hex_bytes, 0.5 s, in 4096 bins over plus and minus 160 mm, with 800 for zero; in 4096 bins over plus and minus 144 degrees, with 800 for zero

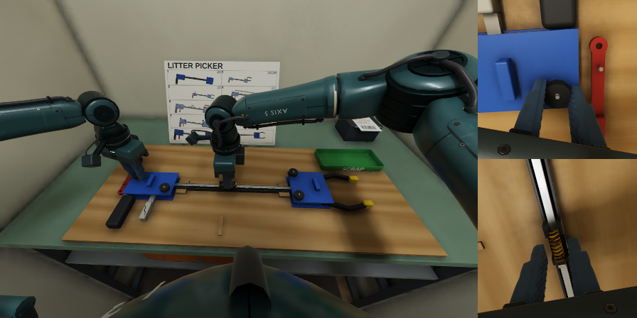R -31 388 326, 1 100 0, 4 0 100, 23. L -299 387 349, 0 100 0, -94 0 33, 24. Base. Head 2 43. Camera 442, 0 68 73, 100 0 0

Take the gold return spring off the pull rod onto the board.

8007FF86E800800800FFF7FF8018008028074B8FFF800800800800800
